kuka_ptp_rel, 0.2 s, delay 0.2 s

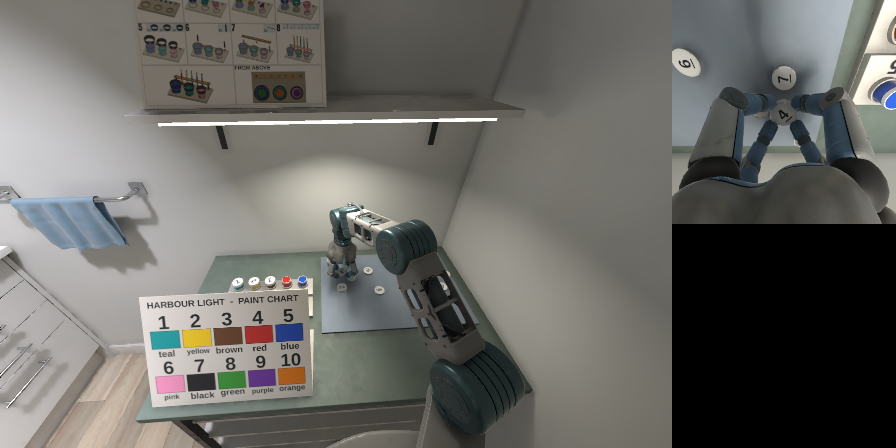R joints 31 -57 48 68 4 59 -25, 667 130 878, 8 1 -100, 67 74 6, 34, tips 0 -27 157, 26 0 157, 0 26 157, -26 0 157. Torso joints 577. Base. Camera 28 162 1565, 81 -1 -59, -2 -100 0

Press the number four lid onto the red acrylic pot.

PTP_REL {A1 -3.21, A2 0.36, A3 0.37, A4 -1.18, A5 0.69, A6 0.69, A7 1.82}
GRIP(18.7)
